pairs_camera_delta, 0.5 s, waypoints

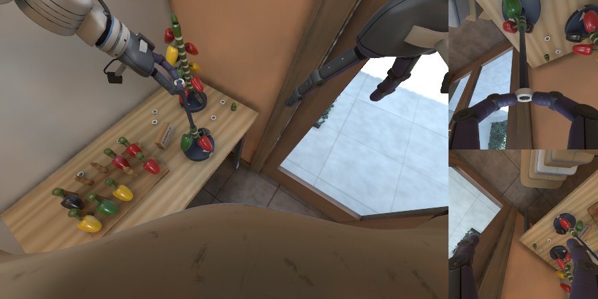R 186 -87 269, -1 31 95, -100 8 -4, 126, tips 0 -75 146, 0 74 147. L -113 -171 422, 52 17 84, -40 -82 41, 18, tips 0 19 130, 0 -15 130. Base. Camera 1436, 0 -45 -89

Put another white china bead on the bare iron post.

R: position x=+0 y=+0 z=+0 thumb thumb_x=+0 thumb_y=+0 thumb_z=+0 index index_x=+0 index_y=+0 index_z=+0 | L: position x=+1 y=+64 z=+125 grip=-14 thumb thumb_x=+0 thumb_y=-11 thumb_z=-6 index index_x=+0 index_y=+17 index_z=-10 | base forward=+0 left=+0 turn_left=+0.0
